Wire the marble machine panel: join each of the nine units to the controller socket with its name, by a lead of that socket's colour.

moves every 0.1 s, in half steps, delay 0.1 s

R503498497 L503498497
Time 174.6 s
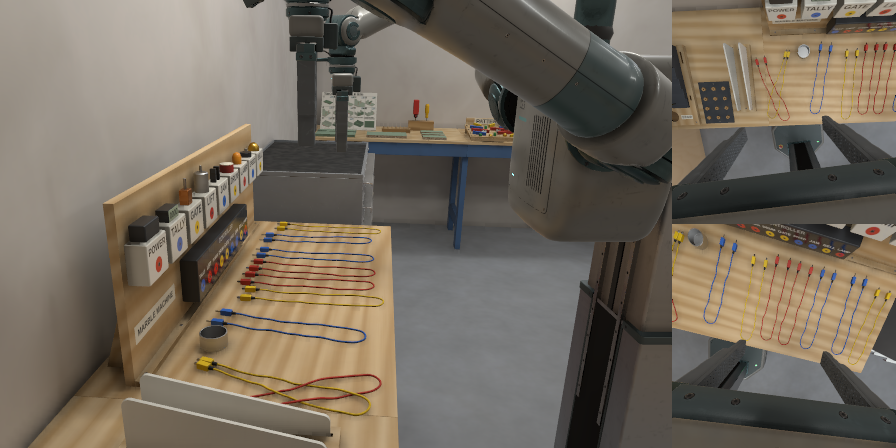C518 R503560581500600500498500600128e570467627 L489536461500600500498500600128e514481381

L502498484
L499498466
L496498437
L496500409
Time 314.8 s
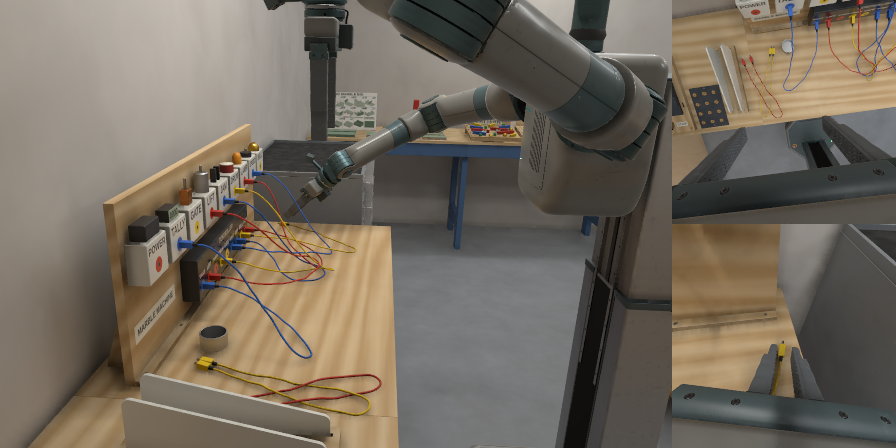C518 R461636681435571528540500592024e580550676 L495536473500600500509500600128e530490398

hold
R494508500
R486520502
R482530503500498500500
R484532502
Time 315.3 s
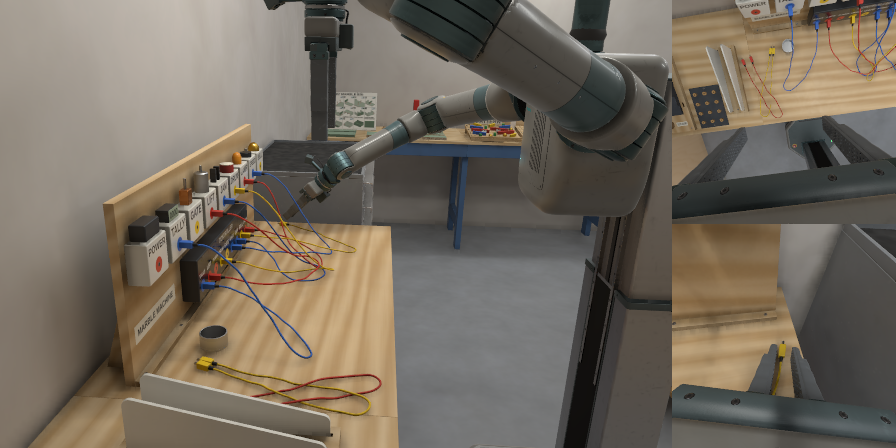C518 R460638682435571528540500592024e579551675 L495535472500600500509500600128e530490398

R488530503
R492526501
R496516501
hold
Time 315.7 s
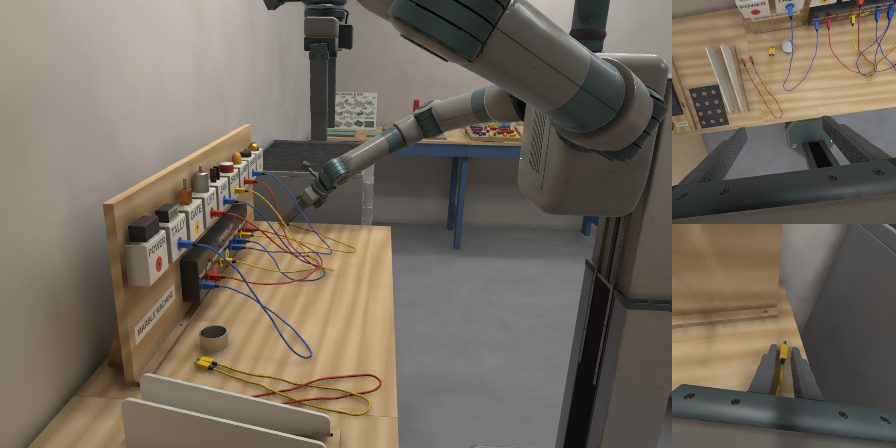C518 R457643682435571528539500592024e576554673 L495536472500600500509500600128e530490398

hold
hold
hold
R502500499500500500476
hold
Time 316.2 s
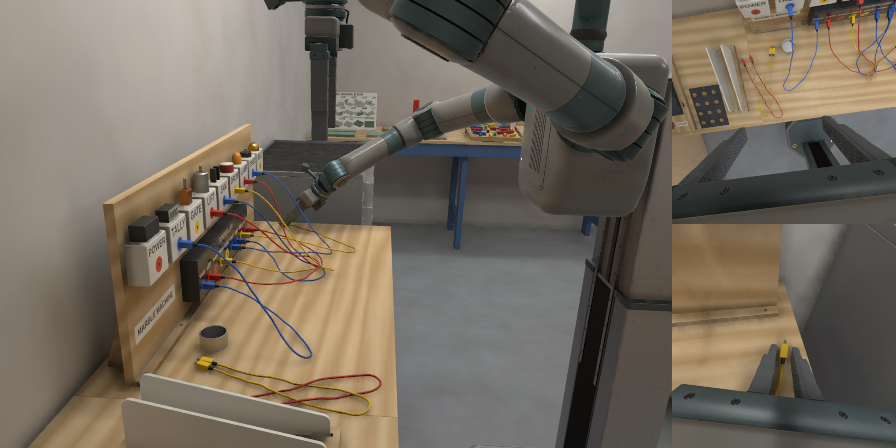C518 R457644682435571528539500592024e575555672 L495535472500600500509500600128e530490398

hold
hold
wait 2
R512478497
R521452494500498500500
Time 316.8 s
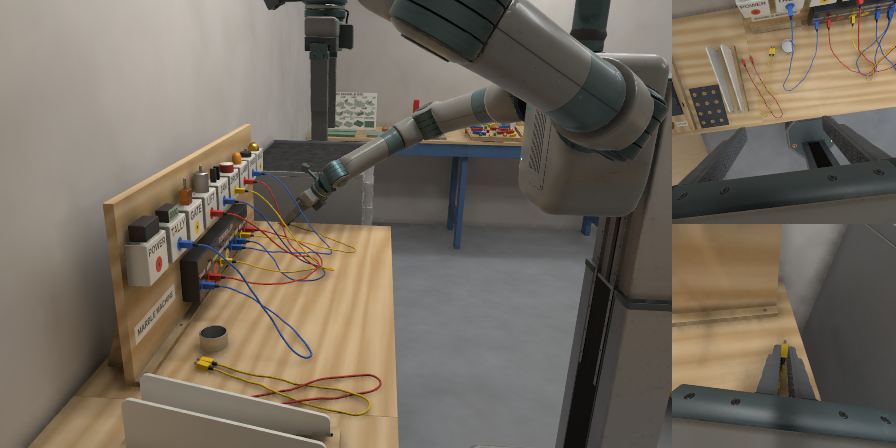C518 R457644683435571528539500592012e575555672 L495536472500600500509500600128e530490398

R530412488500494500500
R530382479500486500500e547434535
R527362470500480500500e551424535
R519354462500474500500e547424531
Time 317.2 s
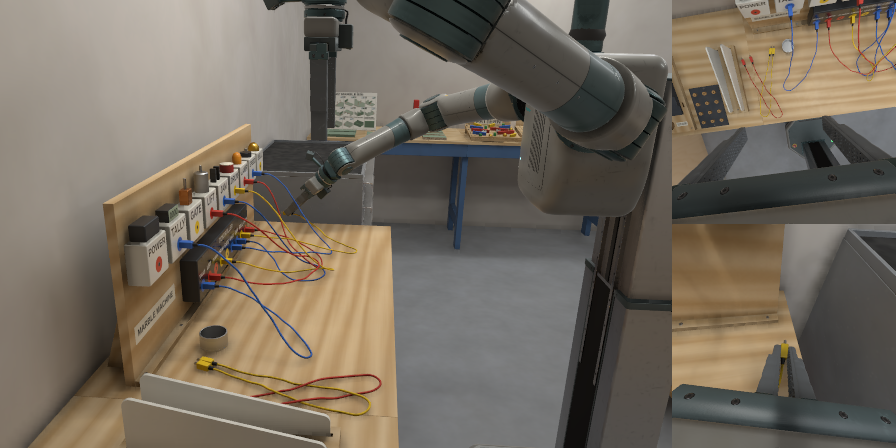C518 R461632681434571525536500593012e581549676 L495535473500600500509500600128e530490398

R513352458500472500500e545432525
R511352457500470500500e541438520
R507354458500470500500e532444515
R504364462500472500500
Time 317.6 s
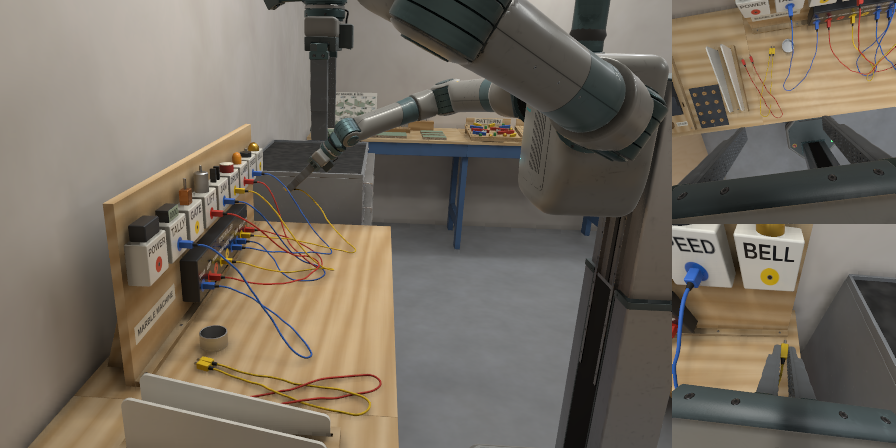C518 R463609675431571515521500598012e589538681 L495535472500600500509500600128e530490398

R489396472500478500500
R473432481
R472468490500492500500
R481486495
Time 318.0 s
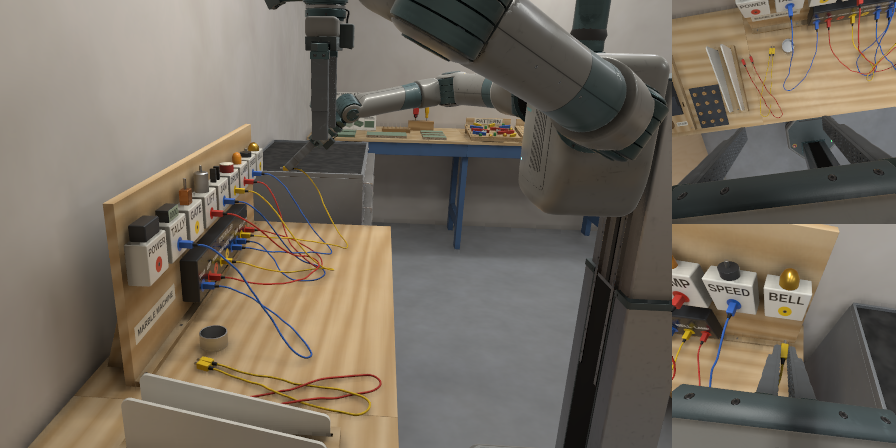C518 R461593671430571507510500599012e592531682 L495535472500600500509500600128e530490398

hold
hold
hold
hold
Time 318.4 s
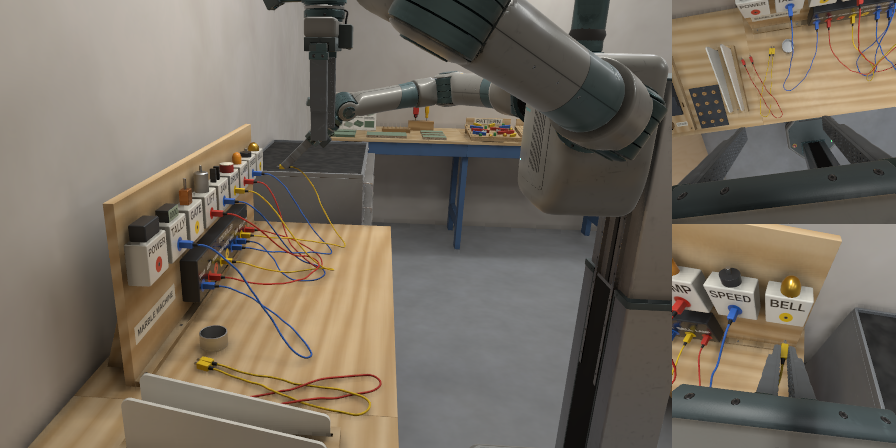C518 R459592671430571507509500600012e590531682 L495536473500600500509500600128e530490398

R502498499
R497498499
R480498497
R459498495
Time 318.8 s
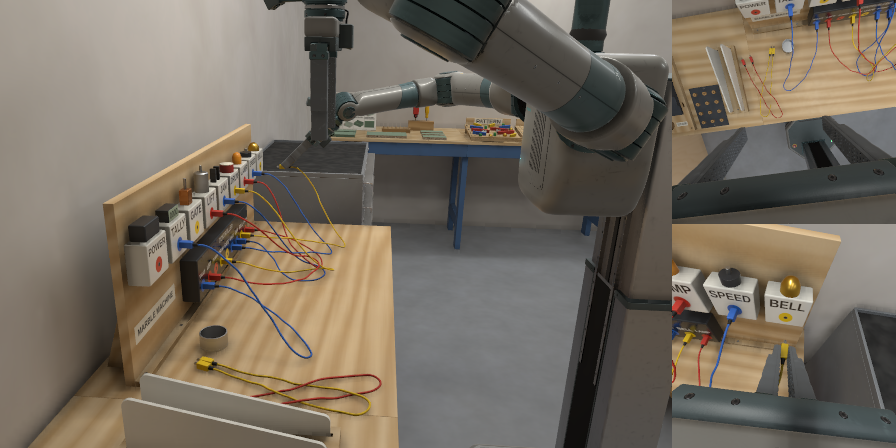C518 R459592671430571507509500600012e590531682 L495536472500600500509500600128e530490398

R442498495
R435498498
R438496501
R447496502
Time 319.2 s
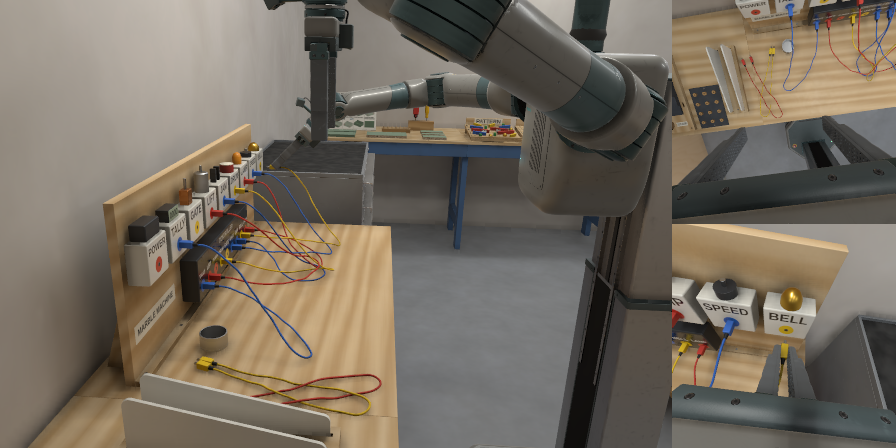C518 R450593670430571506509500600012e583532679 L495536472500600500509500600128e530490398

R455496501
R462498502e458496480
R467500503e463500483
Re478496489
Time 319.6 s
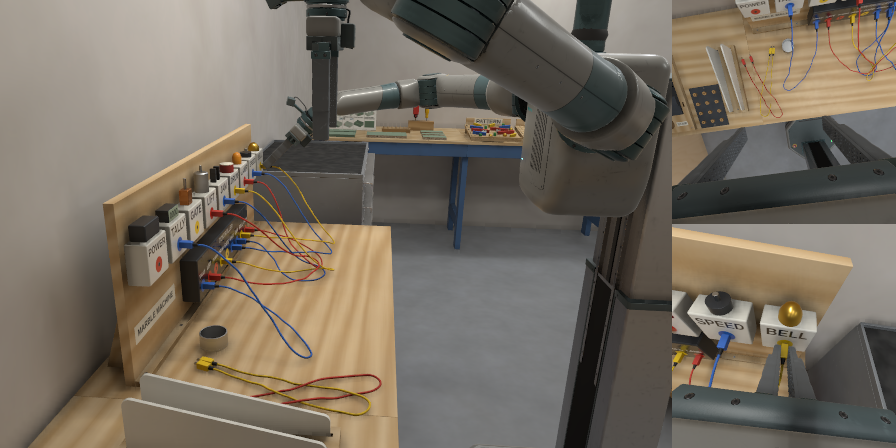C518 R444592671430571506509500600012e576533676 L496535472500600500509500600128e530490398

hold
R484500502
hold
hold
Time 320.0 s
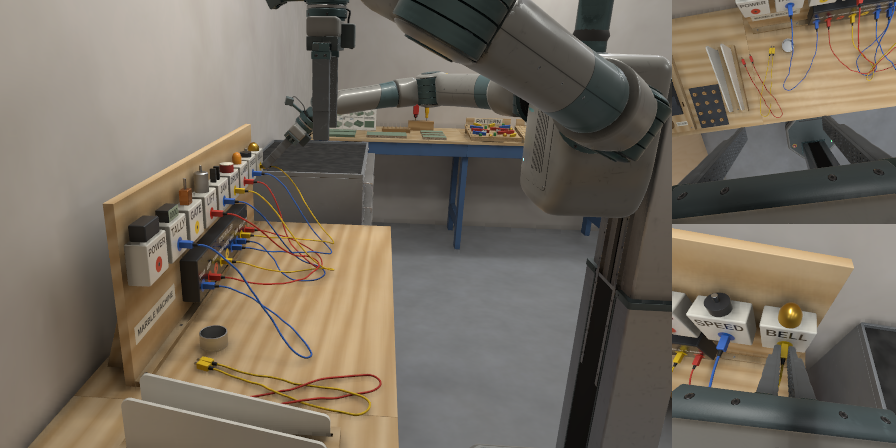C518 R444592671431572506509500600012e574532676 L496535472500600500509500600128e530490398

R496498500
R506496500
R508496499
hold
hold
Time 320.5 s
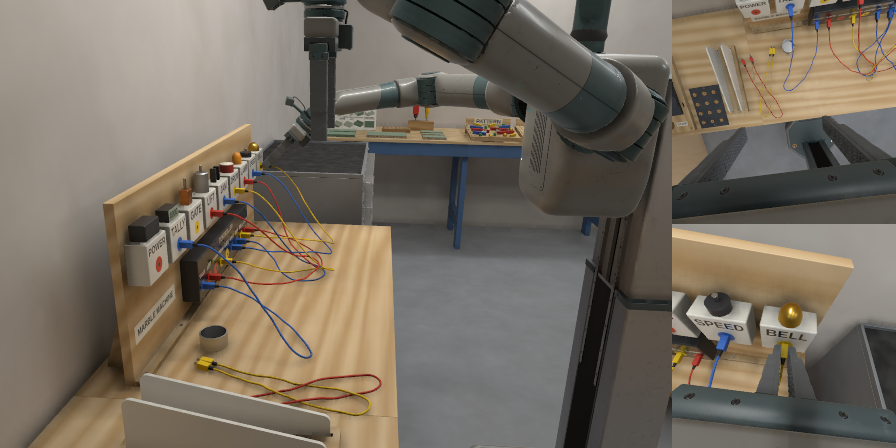C518 R444592671430571506509500600012e575532676 L495536472500600500508500600128e530490398

hold
hold
hold
R505496496500500500512
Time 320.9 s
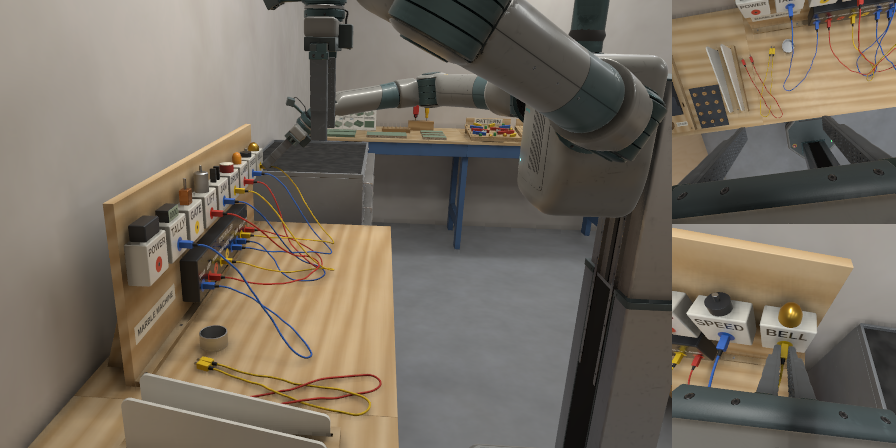C518 R444592671430571507509500600012e576532677 L495536472500600500508500600128e530490398

hold
hold
R504496499
R510490498
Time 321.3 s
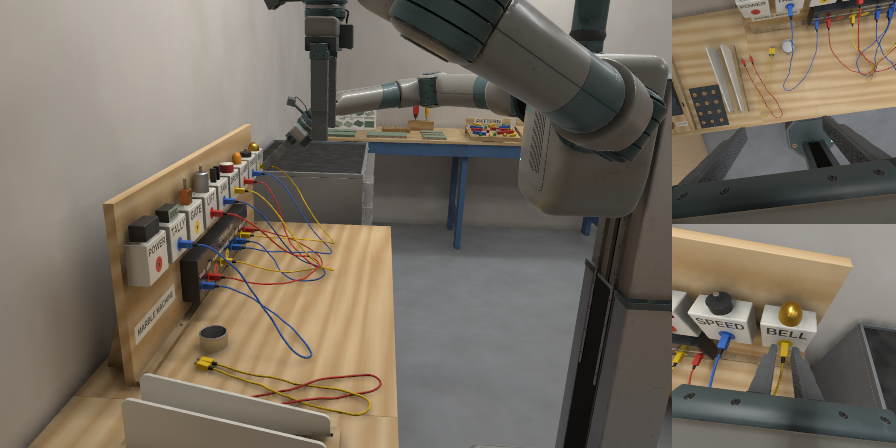C518 R445592671430571507509500600024e576532677 L495535472500600500509500600128e530490398

R523478497
R547466494
R576458491
R601462487
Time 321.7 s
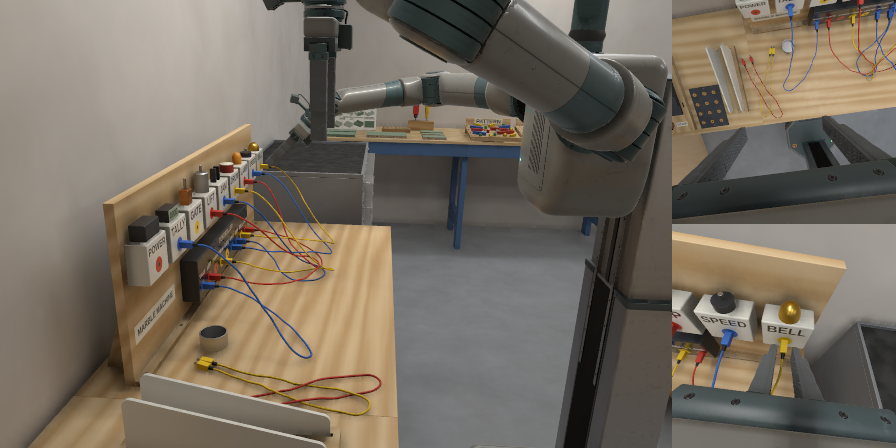C518 R449589671430571507509500600024e579531678 L495536472500600500509500600128e530490398

R618470487
R622480487
R620488486
R605490488
